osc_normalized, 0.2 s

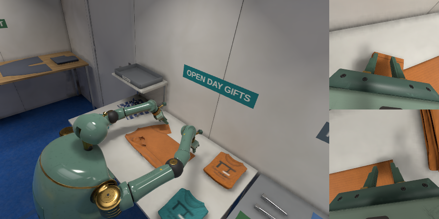R 763 -144 56, 34 2 -94, 4 -100 0, 36. L 820 188 62, 55 -29 -78, -45 -89 1, 36. Base. Camera -9 -687 997, 56 61 -56, 76 -65 5

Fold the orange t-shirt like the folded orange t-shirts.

[0.002, 0.002, -0.017, 0.000, 0.000, 0.000, 0.34, 0.004, -0.002, -0.013, 0.000, 0.000, 0.000, 0.35, 0.000, 0.000, 0.000]
